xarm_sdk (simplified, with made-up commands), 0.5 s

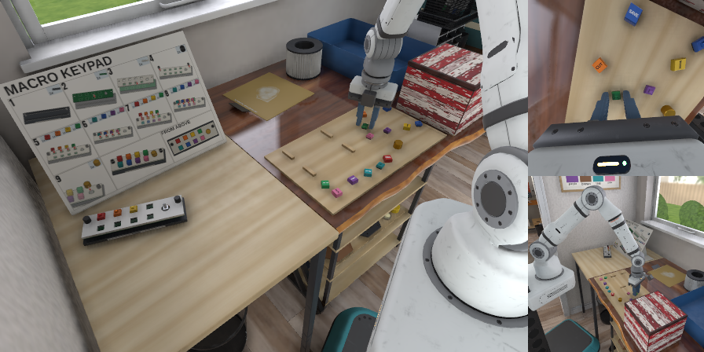R 348 -433 28, 1 -1 -100, -100 -2 -1, 26. Base. Camera 202 366 577, 37 -61 -70, -87 -49 -4
arm.set_servo_cartesian([347.6, -433.3, 28.0, -179.7, -0.5, -88.9])
arm.set_gripper_position(197)
base.move(0.0, 0.0, 0.0)

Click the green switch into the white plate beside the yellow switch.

arm.set_servo_cartesian([347.9, -433.5, 27.2, -179.7, -0.5, -88.9])
arm.set_gripper_position(0)
base.move(0.1, 0.0, 0.0)
